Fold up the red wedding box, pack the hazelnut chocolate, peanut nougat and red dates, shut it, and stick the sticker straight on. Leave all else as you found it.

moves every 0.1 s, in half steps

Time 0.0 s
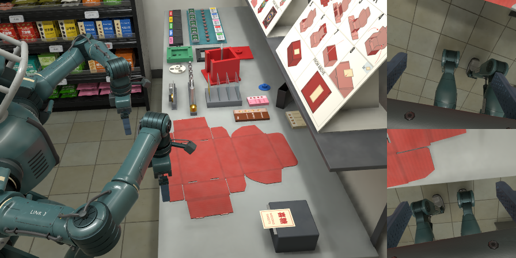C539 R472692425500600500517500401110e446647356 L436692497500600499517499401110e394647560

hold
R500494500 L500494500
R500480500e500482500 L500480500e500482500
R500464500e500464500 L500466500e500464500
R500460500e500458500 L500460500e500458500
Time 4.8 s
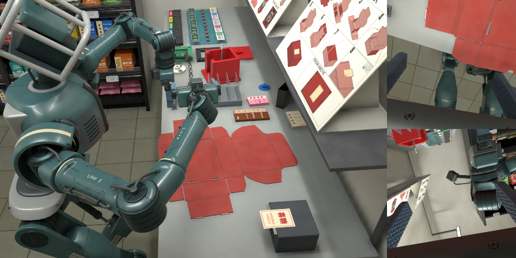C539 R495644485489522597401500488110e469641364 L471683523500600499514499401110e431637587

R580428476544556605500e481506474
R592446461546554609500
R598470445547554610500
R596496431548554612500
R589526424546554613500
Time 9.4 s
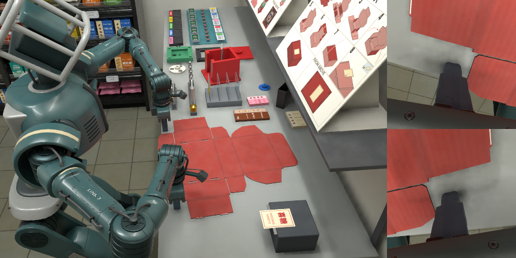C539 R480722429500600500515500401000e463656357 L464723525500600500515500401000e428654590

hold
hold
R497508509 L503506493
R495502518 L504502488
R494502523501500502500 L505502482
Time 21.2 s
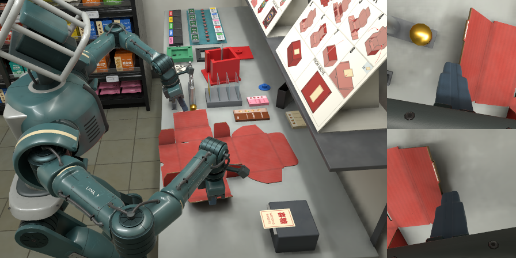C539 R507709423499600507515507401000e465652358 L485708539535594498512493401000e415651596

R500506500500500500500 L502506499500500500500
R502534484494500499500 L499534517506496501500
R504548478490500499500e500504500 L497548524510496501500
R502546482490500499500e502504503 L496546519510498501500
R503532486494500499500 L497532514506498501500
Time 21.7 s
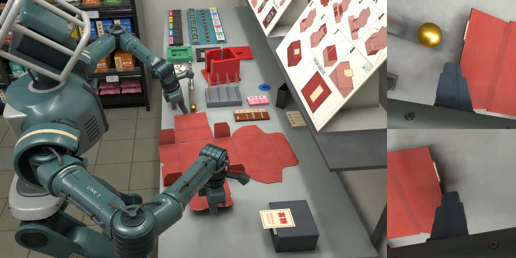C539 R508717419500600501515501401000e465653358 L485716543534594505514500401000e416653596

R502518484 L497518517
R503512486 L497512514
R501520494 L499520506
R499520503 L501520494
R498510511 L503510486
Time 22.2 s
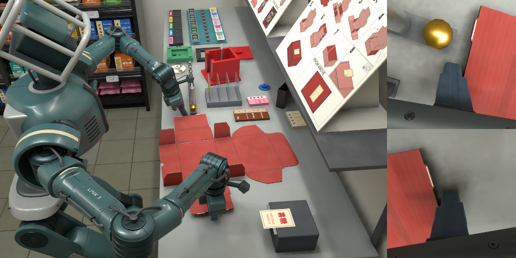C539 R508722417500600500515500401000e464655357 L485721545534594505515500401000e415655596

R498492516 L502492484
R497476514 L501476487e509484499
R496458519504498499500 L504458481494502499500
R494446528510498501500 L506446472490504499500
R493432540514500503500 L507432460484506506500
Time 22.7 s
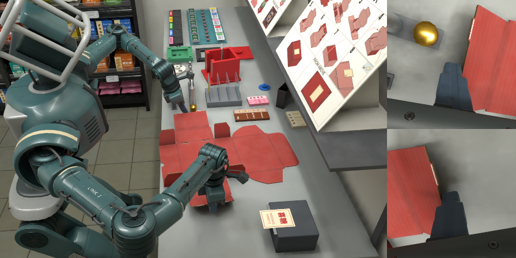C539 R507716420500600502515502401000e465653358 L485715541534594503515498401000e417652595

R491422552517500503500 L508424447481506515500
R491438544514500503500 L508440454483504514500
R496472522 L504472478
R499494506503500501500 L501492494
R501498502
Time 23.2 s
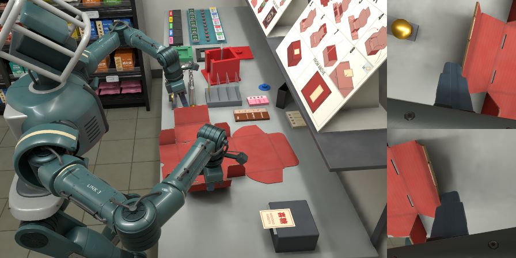C539 R506702429498599511515511402000e466650360 L486702532526596492512488401000e421648593

hold
hold
R494474538511500502500e508486512 L506478462487502516500
R488452575524500503500 L512456425471504529500
R485458589527500504500 L517458410466504528500
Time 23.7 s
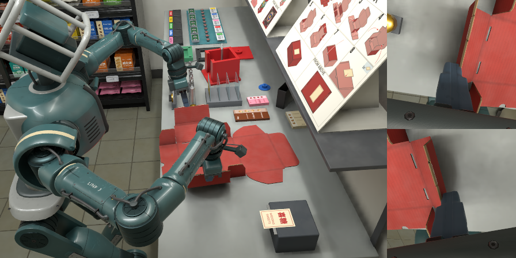C539 R505698435497598518515518403000e468648362 L487698527518597485512483402000e428647590

R483474590527500504500 L516476408468504521500e558496464
R484492595525500505500 L516494405473502510500e550502467
R484506595519500504500 L518504404479500502500e546508467
R487516581514500503500 L514516416484500498500
R490518564511500502500 L513522436489500498500
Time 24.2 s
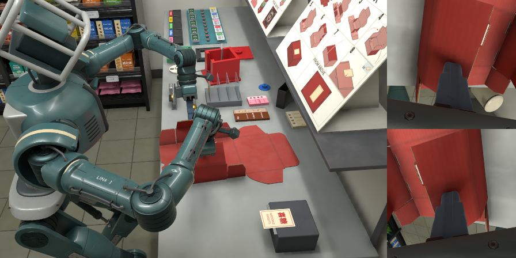C539 R501694462494592539514539409000e475650372 L491694500506592461513460409000e441648581

R494516538 L508518461
R498506511 L502506489500500500500
R506486465489500498500 L493486533510500501500
R512472425478500496500 L485472575521500503500
R517476402471500495500 L481474599529500505500
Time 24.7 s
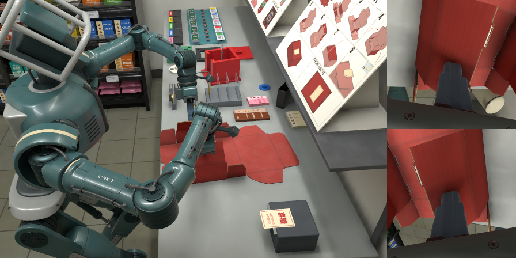C539 R501694461495593536514536408000e474649372 L491694500506593463514463408000e441647581

R517490392465500494500 L481488606535500506500e470468520
R519508391465500494500 L483508608538498499500
R517512402468500495500 L481512599535502491540
R508472447476500497500e494468499 L477482563523520492540
R499430496482500498540e509452525 L476450525512540497540
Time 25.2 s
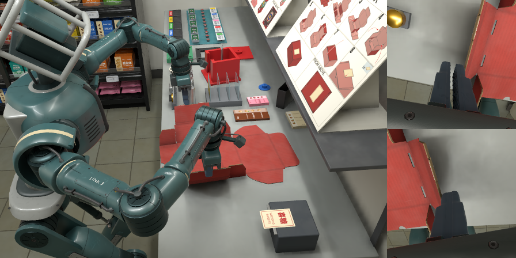C539 R505693435499600508514508401000e470643365 L487693527508599493511492401006e431642588

R489442555487500499540e530462559 L472454490507558500540
R479482603492500498540e544478591 L469478468508570502540
R475510622494500499540e542490599 L468496456508574502540
R476526616500500500540e535500599 L468502452507574503540
R480560593500500500540e526520579 L468504449507574503532
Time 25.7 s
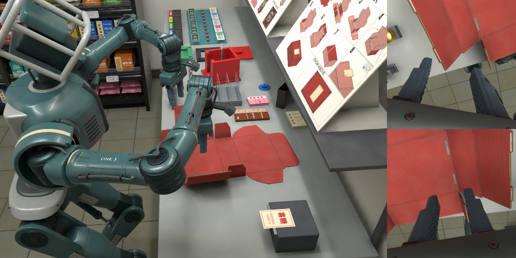C539 R500686460500600499515499401037e480638388 L478686520505600497447500416055e434639585

R488594565500500500540e518538553 L470508451507574503500
R493608540503500501534 L473516453505576504500
R496604522 L479526454503574505500
R498588511 L483538456502568503500
R500564507 L486544464502560503500e528514477
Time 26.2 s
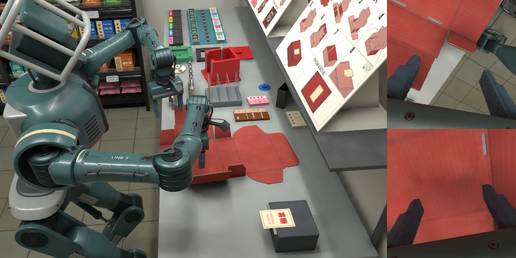C539 R498712470500600500515500401080e483650398 L471691507501600499405501470078e443641578

R499532503 L491546479501536502500
R500510500 L496544491
L499530498
hold
hold
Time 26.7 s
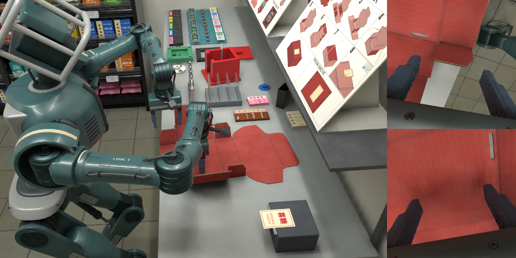C539 R498716471500600500515500401080e483652398 L469700504500600500401500485078e445645576

hold
R503516501 L507520500
R504532499 L514540500
R504542499 L514536500
R502540499 L512522499
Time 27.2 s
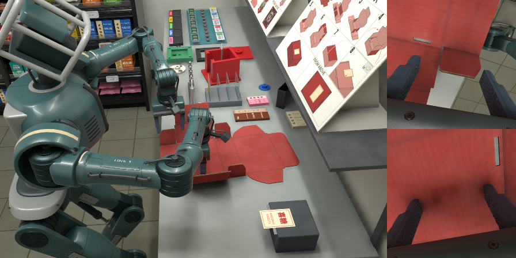C539 R499722471500600500515500401080e483655398 L472707504500600500401500485078e446648576

R500528500 L510512501
R500530500 L514508503
L517498503
L522492504
L529488505
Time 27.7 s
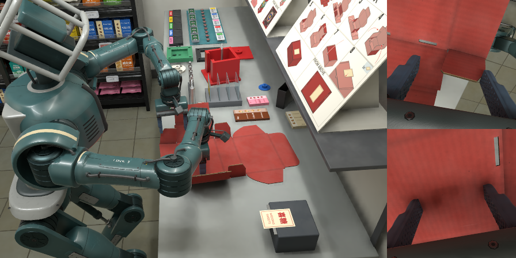C539 R499722471501600500515500401080e483655399 L474707504500600500401500485079e447648575

L535486506
L542486508502500492500
L547488510503500486500
L555492511503498483500
L560498511504498481500e504492495
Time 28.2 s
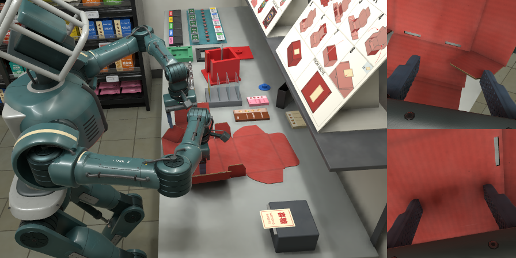C539 R499722471501600500515500401080e483655399 L485701506507600501401508485079e448646574

L560504508504500478500e504492495
L561510505503500479500e506500494
L555518504502500482500e507508493
L550522503503500483500e507508493
L538526503503500486500e506508494
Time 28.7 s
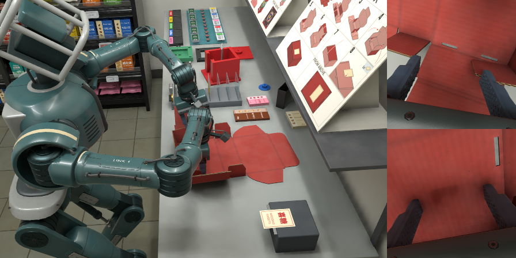C539 R499722471501600500515500401080e483655399 L499703507523597504404523486078e450646571

L528526503
hold
L506506501499500498525
L498474501499500503500
L501446502498500508500
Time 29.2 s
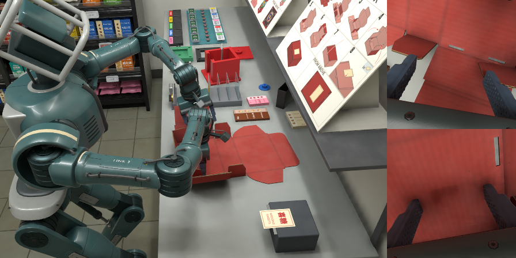C539 R499722471500600500515500401080e483655399 L501703507524597504404524486087e450646571

L535454510497500517500
L573478519494500528500
L577506518494500530500
L551540512497500524500
L524552508497500514500
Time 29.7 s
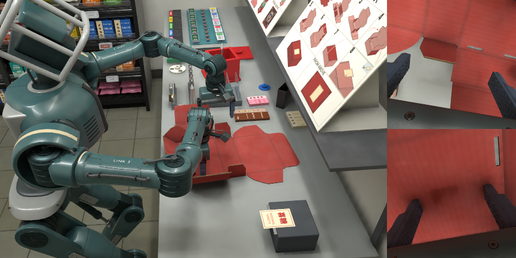C539 R499722471500600500515500401080e483655399 L514699510503600500401503485103e457646561

L511532505499500506500
hold
hold
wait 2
L503504501
L506506501
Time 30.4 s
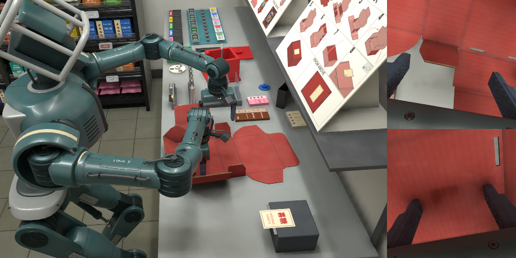C539 R499722471500600500515500401080e483655399 L515703511501600500401500485103e458648560

hold
hold
hold
L502516499
L499528498
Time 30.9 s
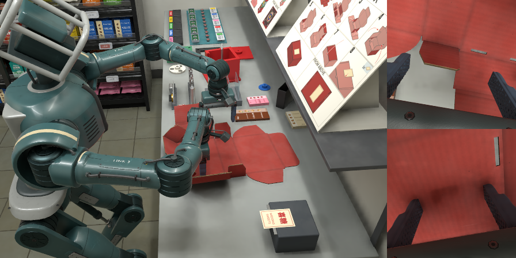C539 R499722471501600500515500401080e483655399 L516704511501600500401501485103e458649560

L493524497e498500504
L487512499e497496507
L486500497
L484496498
L479490497499500503500
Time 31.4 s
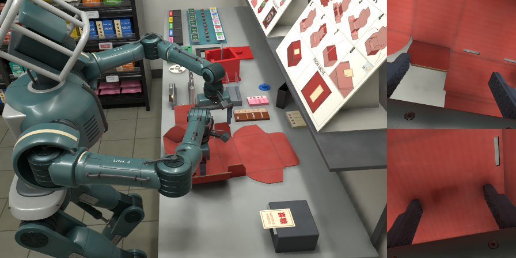C539 R499722471500600500515500401080e483655399 L511706510501600500401501485103e457649562

L473490496499500506500
L468490495498500508500
L464492493499502513500
L458496492498502516500
L457500493498500518500
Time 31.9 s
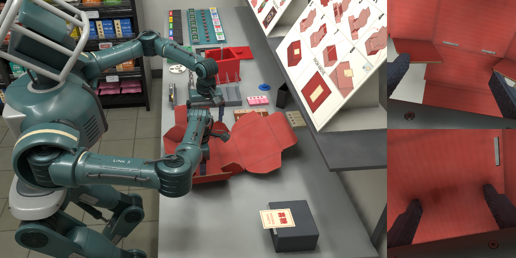C539 R499722471500600500515500401080e483655399 L504701509496600499401496485104e455647565

L457504493496500522500
L457508493497500524500
L460514493497500521500
L465518494498502518500
L472520497497502514500e498506504
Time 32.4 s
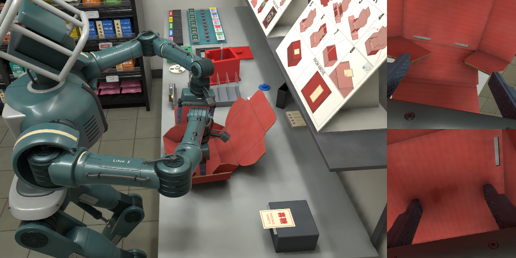C539 R499722471501600500515500401080e483655399 L493700507483598497403483485102e454648566

L476524497498500508503
L484526498501500497500
L493528500503500486485
L501526502
L508522502499500506469
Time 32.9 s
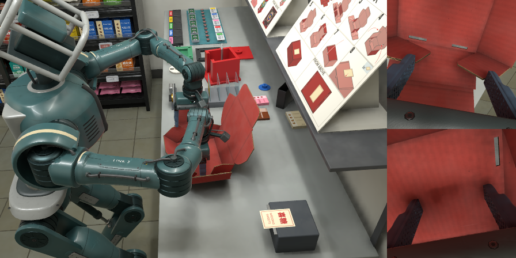C539 R499722471501600500515500401080e483655399 L490703507491600498402490485086e451648570

L513520501498500511500
L514522500499500510468
L516522499
L515524497501500504469
L515526497500502500500
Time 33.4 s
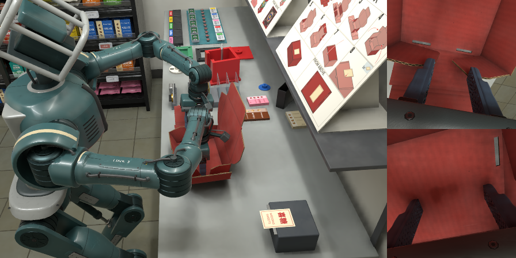C539 R499722471501600500515500401080e483655399 L493705506487599498402487485039e454649567

L516528499501502494477
L516528502502500484500
L513526501503500476500
L509522503503500483500
hold
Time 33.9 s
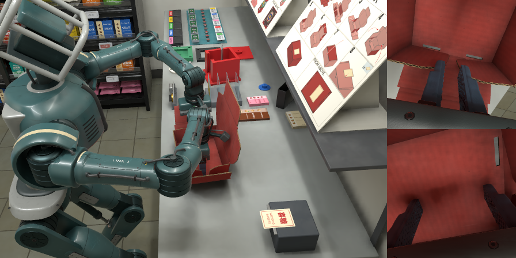C539 R499722471501600500515500401080e483655399 L495707506501600500401501485019e452650568

hold
R500500500 L505528504499500503494
R502466499e501476497 L505534504499500503489
R506418501e499452496 L505534504
R506386501501500497460e497440492 L502530503
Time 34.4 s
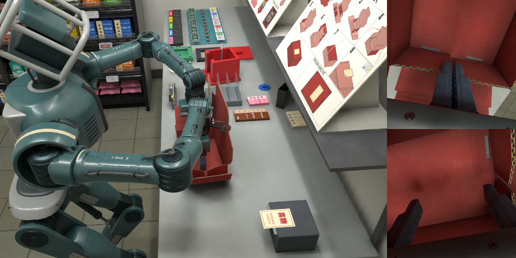C539 R499709471501600500515500401080e483650398 L495709506500600500401500485003e452650568

R509384492501498490460e492438481 L502530503
R515392476502498482460e487440466
R526418442504500481500e480456437
R537448411504502481500
R541478391502500482500
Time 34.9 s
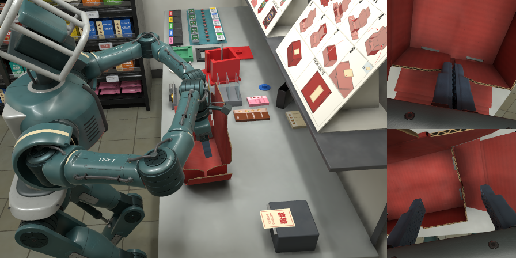C539 R505686455518598503515501401069e479637384 L495709506500600500401500485002e452651568

R542494386501500480460
R542502386501500480466
R542506386502500482500e440512406
R541518396501500487500
R539532414500500493500
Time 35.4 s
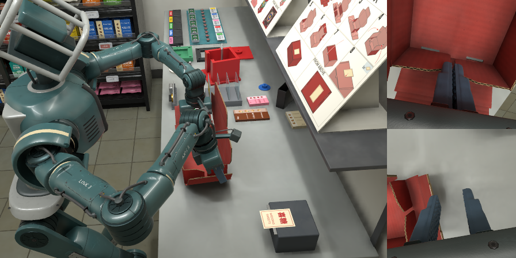C539 R515688425533594505515500401030e464641358 L495709506501600500401501486002e452651568

R531554463
R519564511500500500510
R507530539
R498486547500500500516
R494468549
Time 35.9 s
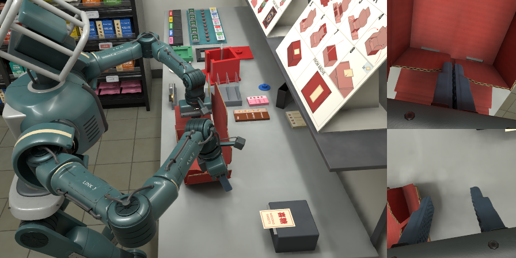C539 R518694429534594505516500401050e465645359 L495709506501600500401500486002e452651568

R493474548500502500509
R496480548e522480533
R494486549500500500504
R493492555
R493498555
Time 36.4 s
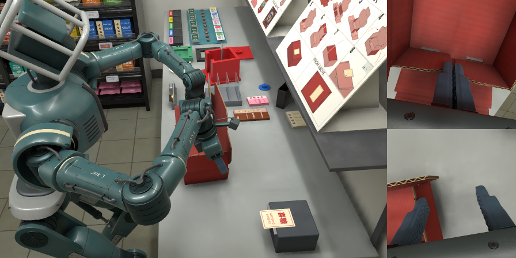C539 R516689442534594505515500401062e472641369 L495709506501600500401500486002e452651568

R495506551
R495512547
R494518542
R496522541501500497500
R497528538501500494500e512500528
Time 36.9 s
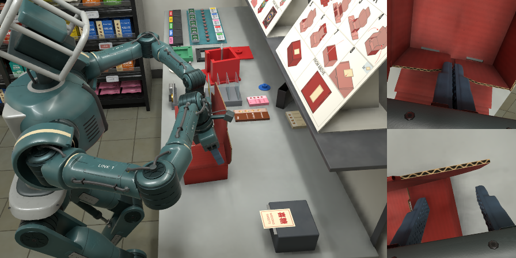C539 R514692455536593505514500401061e477641379 L495709506501600500401500486002e452651568

R497532535502498492500e510504527
R498534530502498492500
R497538524502500492500
R497540517502500492500
R499540510502500492503
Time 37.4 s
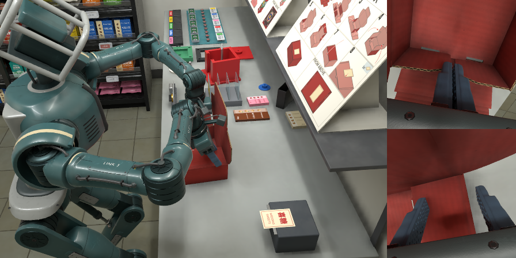C539 R513702461544589506515500401062e480645384 L495709506501600500401500486002e452651568

R501536502501498494500
R503532498501498494494
R504530495502500492500
R503528498501500490488
R503526501500500493500
